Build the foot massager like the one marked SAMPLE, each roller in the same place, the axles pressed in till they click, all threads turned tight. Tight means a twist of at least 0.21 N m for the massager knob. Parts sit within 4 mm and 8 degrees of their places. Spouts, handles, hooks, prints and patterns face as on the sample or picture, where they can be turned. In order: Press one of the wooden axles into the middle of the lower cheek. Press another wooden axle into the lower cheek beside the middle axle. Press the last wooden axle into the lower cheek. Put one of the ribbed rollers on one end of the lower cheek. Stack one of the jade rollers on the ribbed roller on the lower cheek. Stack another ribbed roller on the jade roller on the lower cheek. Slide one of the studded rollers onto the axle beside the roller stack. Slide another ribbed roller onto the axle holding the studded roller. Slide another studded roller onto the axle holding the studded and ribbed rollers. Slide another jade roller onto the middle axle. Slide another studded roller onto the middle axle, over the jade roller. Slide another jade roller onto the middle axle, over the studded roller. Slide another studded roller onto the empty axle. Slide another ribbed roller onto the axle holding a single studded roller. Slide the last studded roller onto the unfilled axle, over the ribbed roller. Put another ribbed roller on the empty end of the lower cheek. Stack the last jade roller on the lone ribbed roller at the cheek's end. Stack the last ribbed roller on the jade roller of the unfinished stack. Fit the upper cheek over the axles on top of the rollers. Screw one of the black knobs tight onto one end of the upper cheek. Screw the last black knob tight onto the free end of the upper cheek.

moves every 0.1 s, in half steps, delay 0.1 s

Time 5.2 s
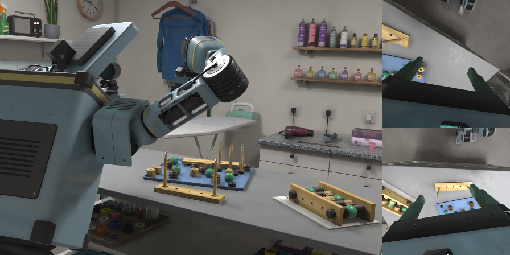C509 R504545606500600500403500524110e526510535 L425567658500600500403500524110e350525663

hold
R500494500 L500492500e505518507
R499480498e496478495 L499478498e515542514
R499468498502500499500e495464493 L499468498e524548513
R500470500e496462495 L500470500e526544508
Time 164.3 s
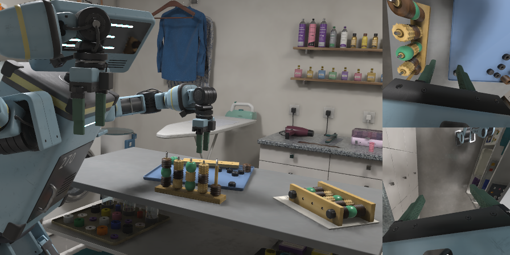C509 R451539479500600500513500599110e381503451 L515588667500600500542500591051e458546713

L464520604
L466520603
L466522603
L466520603
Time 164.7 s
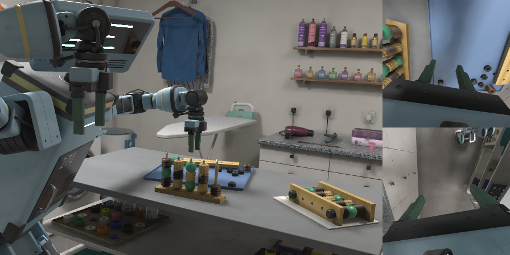C509 R451539479500600500513500599110e381503451 L507592689500600500542500591051e441548721

L465520601
L466520603
L464522604
L463520602
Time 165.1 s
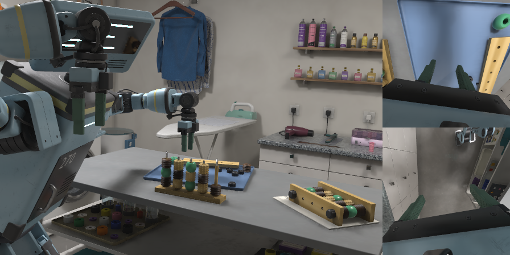C509 R451539479500600500513500599110e381503451 L499597711500600500542500591051e426549726

L464520604e454502508
L466520603e461506505
L465520601e469506502
L466522598
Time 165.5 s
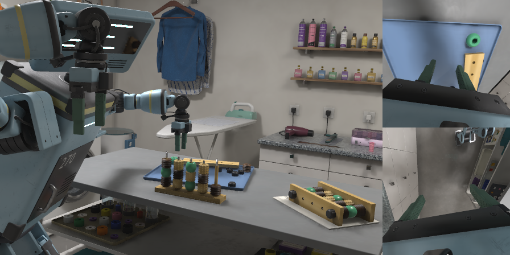C509 R451539479500600500513500599110e381503451 L491601733500600500542500591051e416549727

L469524593
L476522570
L484522546502500499500
L493520522
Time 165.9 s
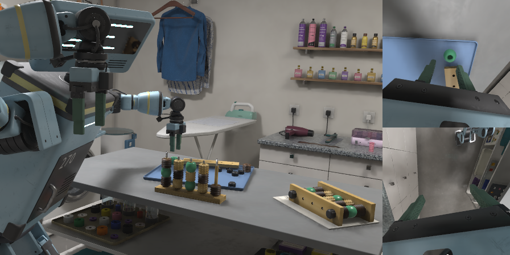C509 R451539479500600500513500599110e381503451 L485606751500600500542501591051e412549727

L498516507
L500512500
L500508500
L500504500
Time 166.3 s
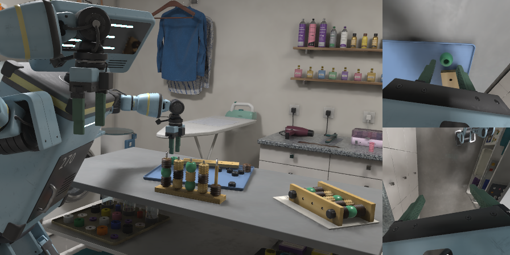C509 R451539479500600500513500599110e381503451 L484609753500600500542500591051e412549727

hold
hold
L500510500
L500522500
L500532500
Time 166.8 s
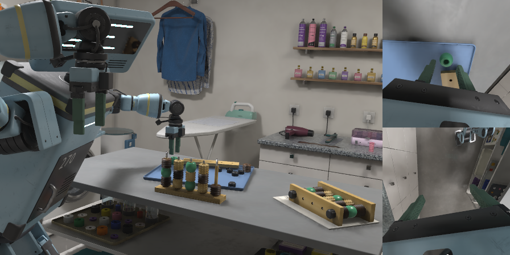C509 R451539479500600500513500599110e382503451 L484610753500600500542500591051e412549727

L500534500
L500530500
L500522500
hold
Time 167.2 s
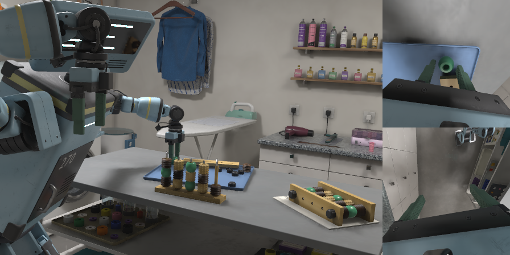C509 R451539479500600500513500599110e382503451 L484618753500600500542500591051e413549727

L500502500
L500500500
hold
L500500500500500500475
hold
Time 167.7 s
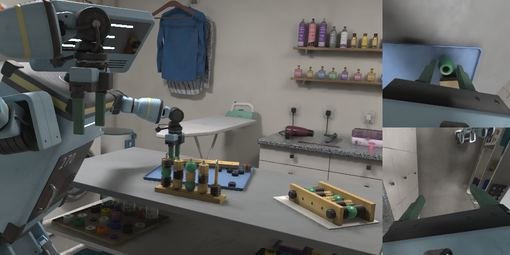C509 R451539479500600500513500599110e382503451 L484618753500600500542500591051e413549727

hold
hold
L500498500
L501484497
L502468493
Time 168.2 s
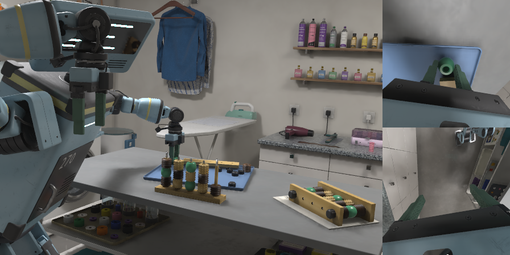C509 R451539479500600500513500599110e382503451 L484618753500600500542500591039e413549727

L509456471
L520450447
L528454422
L532462409
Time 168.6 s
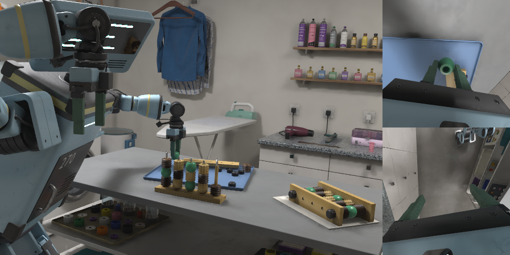C509 R451539479500600500513500599110e381503451 L486610747500600501542500591039e412549727

L532470404
L534472402
L534472402
L535472401
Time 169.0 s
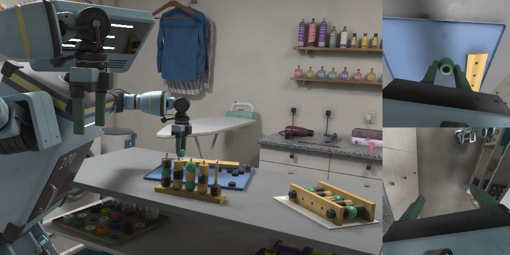C509 R451539479500600500513500599110e382503451 L494603727500600501542499591039e417548727

L534472403
L534470403
L534470402
L534472402
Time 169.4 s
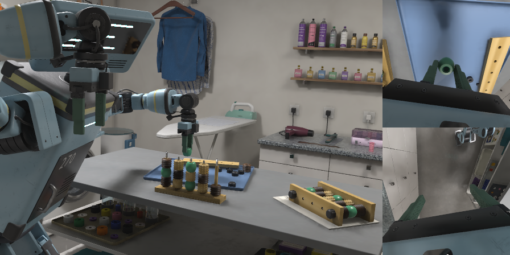C509 R451539479499600500513500599110e382503451 L501596706500600501542499591039e428549725

L534472402e571492479
L534472402498500501500e572486475
L534470403
L534472403
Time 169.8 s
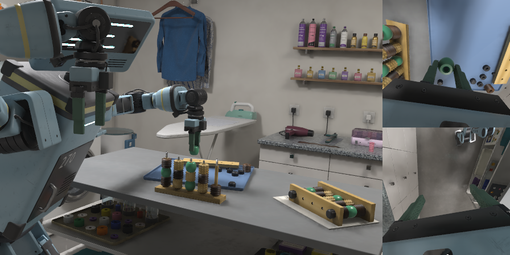C509 R451539479500600500513500599110e381502451 L509590684500600500542500591039e442547721

L534470402
L532474404
L534472403e574480445
L534472402
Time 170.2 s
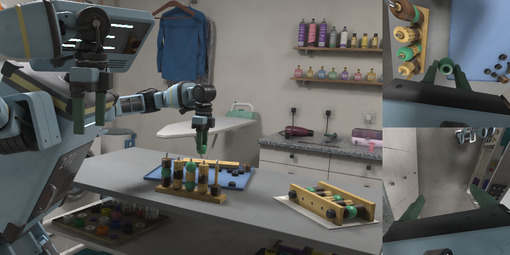C509 R451539479500600500513500599110e381502451 L516584664500600500542500591039e459545712

L534470402
L534472403
L533474406
L529480414500500500500
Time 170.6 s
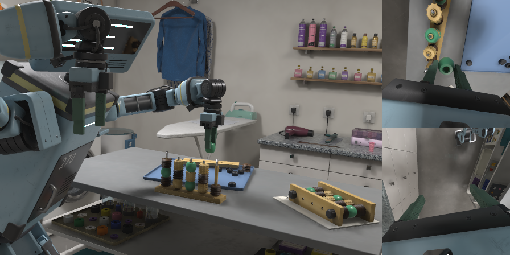C509 R451539479500600500513500599110e381502451 L524578643500600500542500591039e474541698

L522490435e534482446
L515500459e520488466
L508508480
L502516493
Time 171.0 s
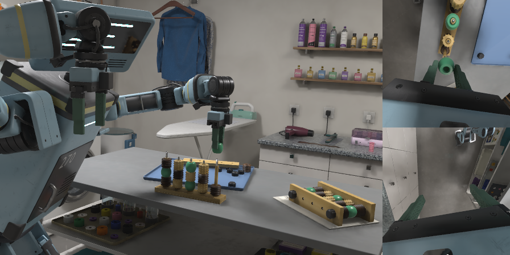C509 R451539479500600500513500599110e381502451 L529576628500600500542500591039e482538686

L500514500
L499514503
L499510503
L500506500
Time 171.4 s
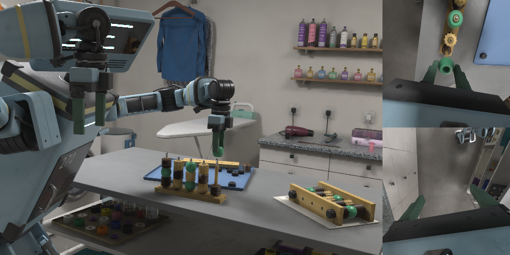C509 R451539479500600500513500599110e381502451 L529579627500600500542500591039e482540686

hold
hold
hold
L498510501
L498522501
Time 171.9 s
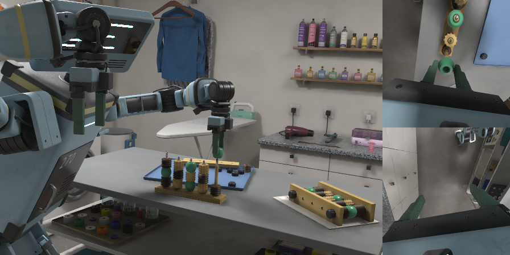C509 R451539479500600500513500599110e381502451 L529580627500600500542500591039e482540686

L498532501
L500534500
L500534500
L500536500
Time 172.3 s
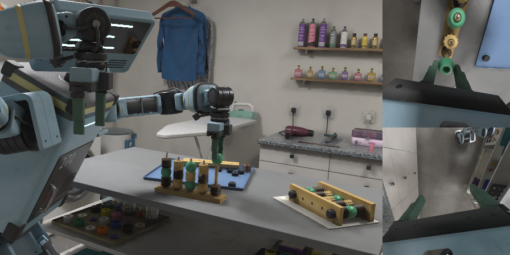C509 R451539479500600500513500599110e381502451 L529586627500600500542500591039e482543687

L500546500
L500556500
L500556500
L500550500
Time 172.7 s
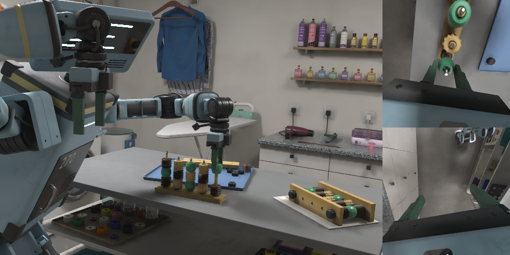C509 R451539479500600500513500599110e381502451 L529596627500600500542500591039e482548687

L500536500e499510503
L500524500e499504503
L500510500
L500504500
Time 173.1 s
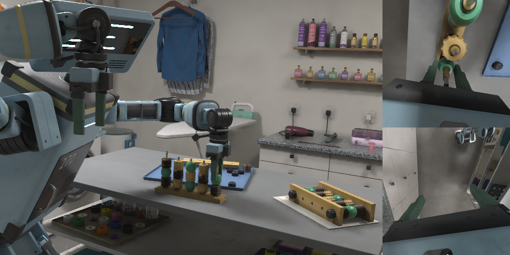C509 R451539479499600500513500599110e382503451 L529604627500600500542500591039e482551688

hold
hold
L500500500500500500511
hold
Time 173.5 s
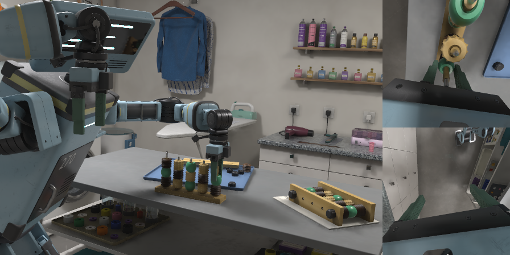C509 R451539479500600500513500599110e382503451 L529605627500600500542500591039e482551688

hold
hold
L500490500
L500472500
L500444500
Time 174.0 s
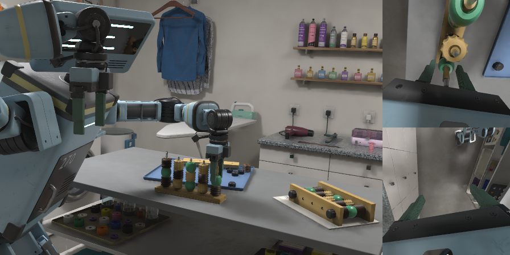C509 R451539479500600500513500599110e382503451 L529604627500600500542500591050e482551688

L499420503
L496408512
L490414531e485456518
L484436557500498500500e473472537
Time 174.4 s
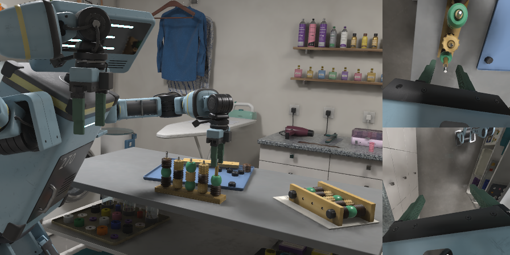C509 R451539479500600500513500599110e382503451 L529588628500600500542500591050e481545688

L475466581500496500500e456488557
L468494598501492502500
L468508604500488500500
L467516607500486500500
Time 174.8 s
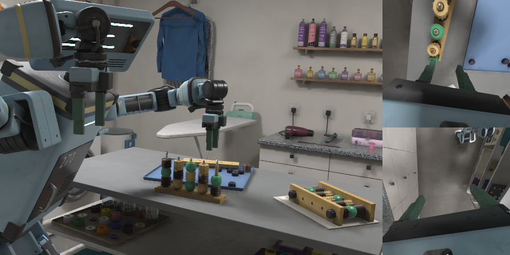C509 R451539479500600500513500599110e381502451 L524580644500600500539500592050e473541699

L467516607500486500500
L468514604501484502500
L468516604501484502500
L468516604500484500500
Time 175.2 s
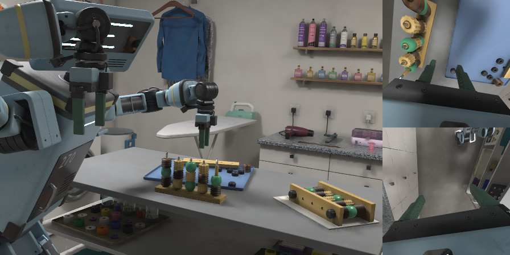C509 R451539479500600500513500599110e381502451 L516583667500600500528500596050e457545713

L468514604500484500500
L467514605502486499500
L468516604502486499500
L468516604500484500500
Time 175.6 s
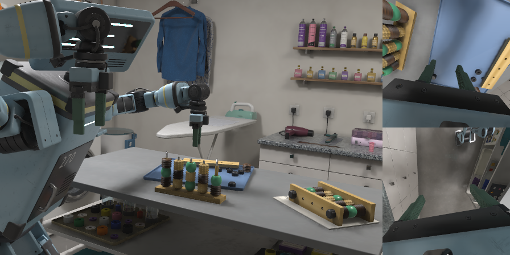C509 R451539479500600500513500599110e381502451 L508587692500600500516500599050e437547723

L468514604500484500500
L467514605500484500500
L467516605500484500500e451506511
L468516604500484500500e459508510
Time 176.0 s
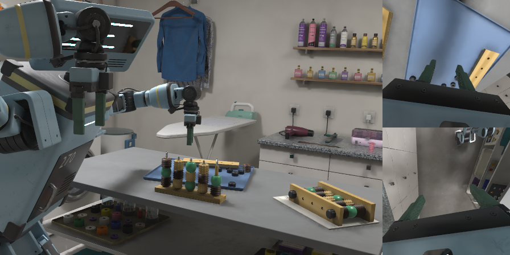C509 R451539479500600500513500599110e381502451 L502589712500600500506500600050e427548725

L468514604502484499500e465506508
L468512604502484499500e470502506
L468516604502486499500e478500503
L467516607500486500500e484502503
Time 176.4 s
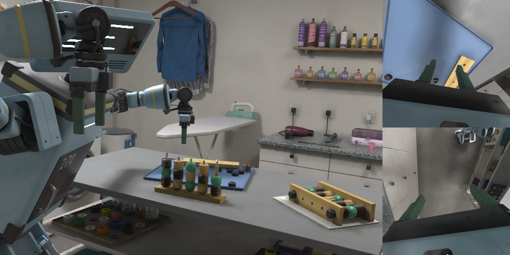C509 R451539479500600500513500599110e381503451 L495593734500600500494500600050e419549727

L467516607500484500500
L468516604502484499500
L468516604503486501500
L468514602503488501500
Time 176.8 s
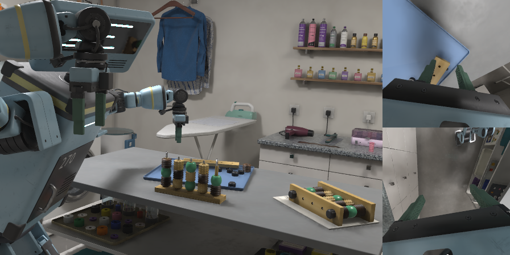C509 R451539479500600500513500599110e381503451 L487596757500600499483501598050e417549727

L471516599502492499500
L475518585502496499500
L483520561
L491520535
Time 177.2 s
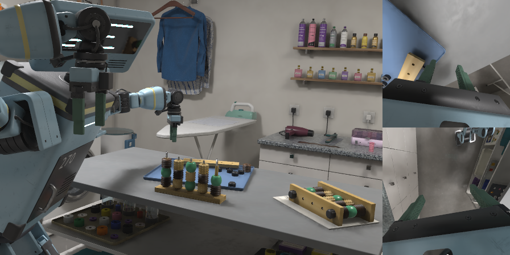C509 R451539479500600500513500599110e381503451 L480600778500600500476500597050e424549726

L498518513
L503514503
L502510499
L500506500500498500500
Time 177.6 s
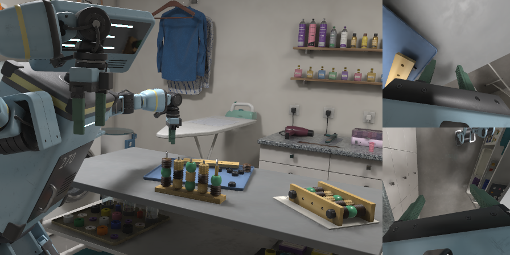C509 R451539479500600500513500599110e381503451 L479603782500600500476500597050e427549725

hold
L500500500500500500500
hold
hold
B503499499
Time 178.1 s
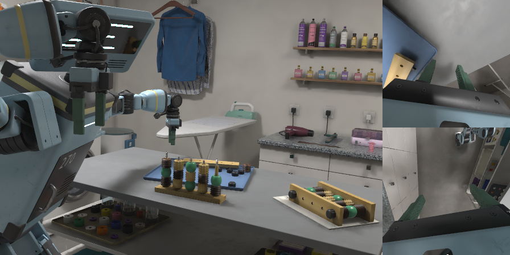C509 R451539479500600500513500599110e381503451 L479604782500600500476500597050e427549725

B512497495
B525493489
B537489483
B548486478
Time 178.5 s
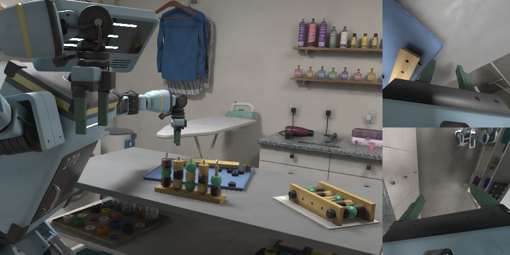C509 R454539475500600500515500599110e384502449 L489604778500600500478500598050e434549723

L505500496 B555484475
B560483473
B561483473
B559483473
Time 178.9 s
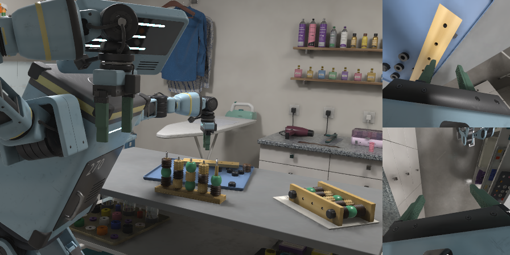C509 R469539460500600500523500597110e396503440 L527604759500600500486500599050e465549709

B554484475
B547486478
B538489483
B526493488
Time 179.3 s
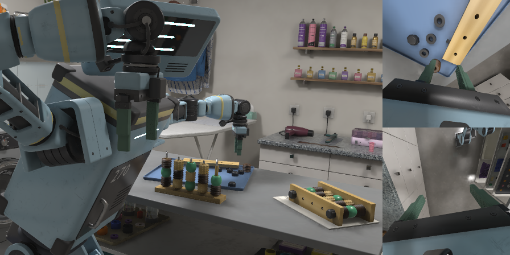C509 R482539444499600501530500596110e408503429 L561604738500600500493500600050e497549693

L497500503 B513497494
hold
hold
hold
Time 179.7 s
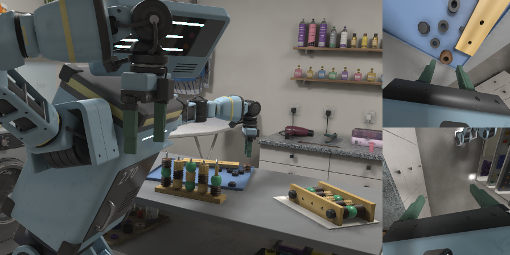C509 R484539441500600500531500595110e411502426 L568604734500600500494500600050e507549687

hold
hold
hold
hold
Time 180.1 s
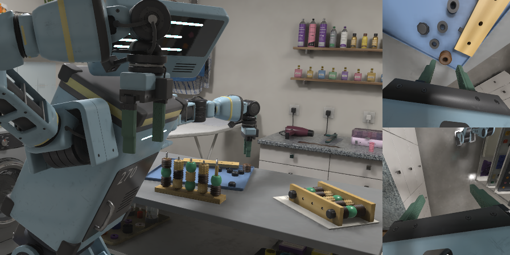C509 R485539441500600500531500595110e411502426 L568604734500600500494500600050e507549687

hold
hold
L502516499
L503534497
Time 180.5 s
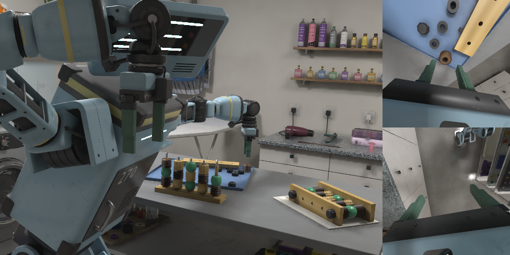C509 R484539441500600500531500595110e411503426 L568604734500600500494500600050e507549687

L503552497
L502560499
L500550500
L500532500
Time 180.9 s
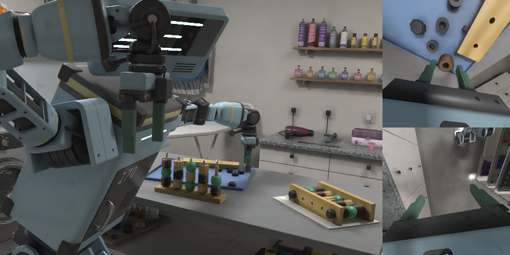C509 R484539441500600500531500595110e411503426 L569615733500600500494500600050e508551687

L500516500
hold
hold
hold
L500498500500500500475
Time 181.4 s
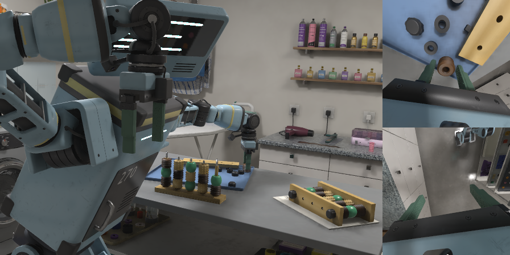C509 R484539441500600500531500595110e411503426 L569619733500600500494500600050e509552686

hold
hold
hold
L500492500
L500474500
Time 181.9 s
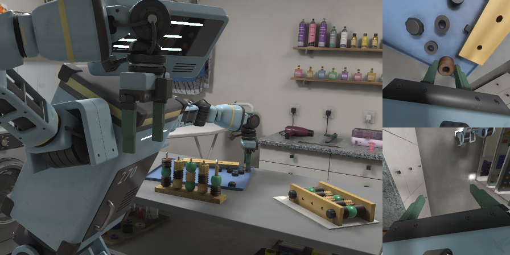C509 R484539441500600500531500595110e411503426 L569618733500600500494500600038e509552687

L499450496
L495424493
L488412479
L478412461
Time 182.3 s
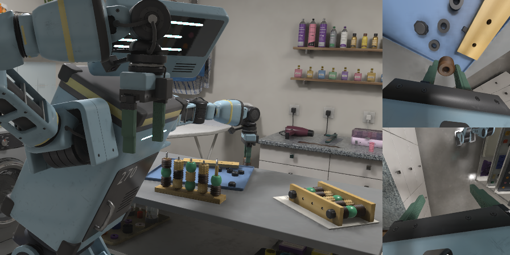C509 R484539441500600500531500595110e411502426 L568608733500600500494500600038e506550688

L474430456
L477454464
L485478476
L494492487
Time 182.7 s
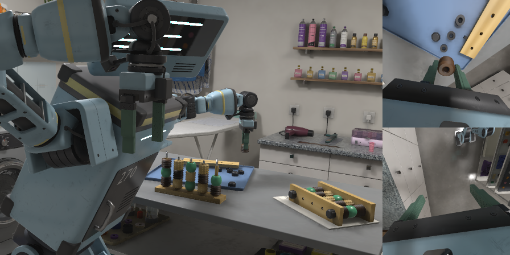C509 R484539441500600500531500595110e411502426 L564593725500600501494499600038e495547691

hold
hold
hold
B497501501
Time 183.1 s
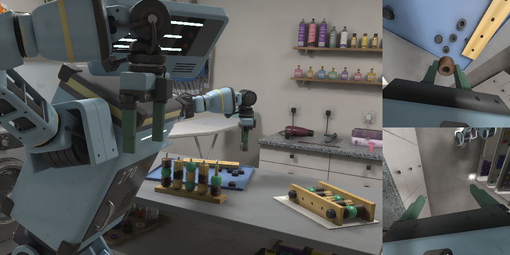C509 R484539441500600500531500595110e411502426 L563592723500600500494500600038e494547691

B488503503
B476506506
B463509508
B452511511
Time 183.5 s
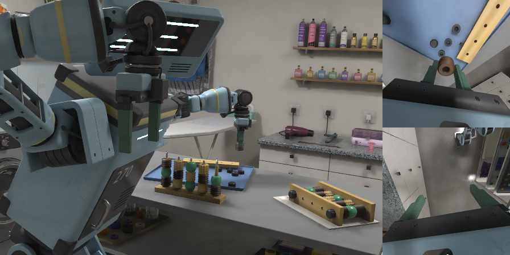C509 R481539445499600501530500595110e408503428 L556592728499600501493499600038e488547695

B444512513
B440514514
L500500500 B438514514
B439514514
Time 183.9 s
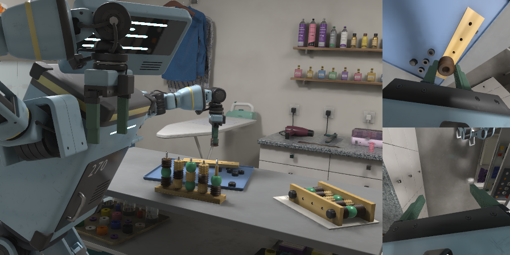C509 R463539459499600500526500596110e393502439 L527592745500600500489500599038e463547708

B443513514
B450512512
B459510510
B470507507
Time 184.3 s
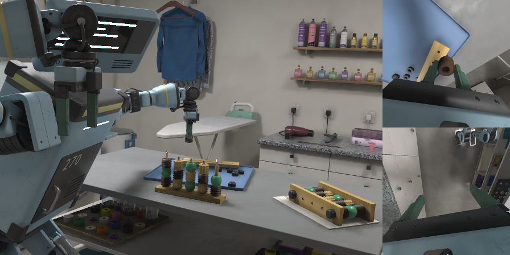C509 R445539473500600500522500597110e375502450 L498592761500600500485500599038e435547722

B483504504
hold
hold
hold
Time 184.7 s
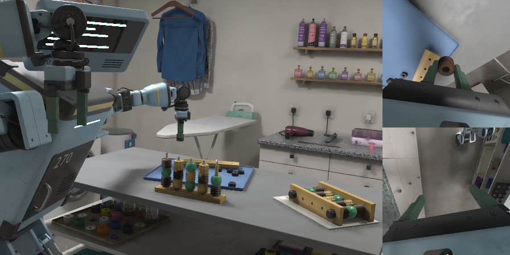C509 R440539476500600500521500598110e369503454 L490592765500600500484500599038e425547727

hold
hold
hold
hold
